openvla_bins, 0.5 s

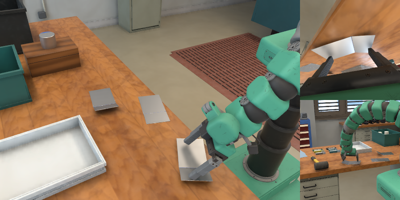R 111 152 673, -61 63 48, -1 60 -80, 108. Camera 555, 4 -79 -61

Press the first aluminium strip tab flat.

127 132 130 127 127 130 251
